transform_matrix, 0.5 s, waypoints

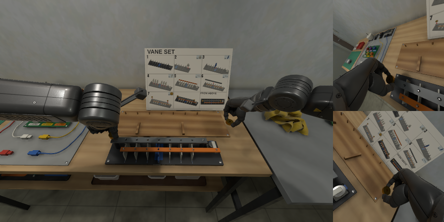R 526 -259 892, 0 0 -100, 94 33 0, 12, tips 15 27 124, 15 64 125, 7 43 69, -10 40 61, -21 40 55. L 443 186 914, 0 0 -100, -72 -70 0, 12, tips 15 -27 124, 15 -64 125, 7 -44 63, -10 -43 56, -22 -42 51. Base. Head 0 32. Camera 169 -1 1266, 74 0 -67, 0 -100 0
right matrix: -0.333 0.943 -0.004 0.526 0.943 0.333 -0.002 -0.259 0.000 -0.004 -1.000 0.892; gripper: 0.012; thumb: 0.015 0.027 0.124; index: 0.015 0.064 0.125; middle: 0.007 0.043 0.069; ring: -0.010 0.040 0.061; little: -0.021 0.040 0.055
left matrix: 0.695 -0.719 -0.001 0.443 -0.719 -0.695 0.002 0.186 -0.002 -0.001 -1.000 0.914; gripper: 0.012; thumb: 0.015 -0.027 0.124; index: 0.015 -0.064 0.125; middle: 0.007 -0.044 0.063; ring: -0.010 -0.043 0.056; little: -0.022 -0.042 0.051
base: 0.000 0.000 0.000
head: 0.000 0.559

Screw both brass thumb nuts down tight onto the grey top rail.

right matrix: -0.562 0.827 -0.001 0.474 0.827 0.562 -0.001 -0.184 0.000 -0.001 -1.000 0.923; gripper: 0.000; thumb: 0.016 0.038 0.121; index: 0.016 0.053 0.122; middle: 0.007 0.043 0.064; ring: -0.010 0.041 0.058; little: -0.021 0.041 0.051
left gripper: 0.000; thumb: 0.016 -0.040 0.121; index: 0.017 -0.052 0.122; middle: 0.007 -0.045 0.063; little: -0.021 -0.041 0.052
head: -0.003 0.556
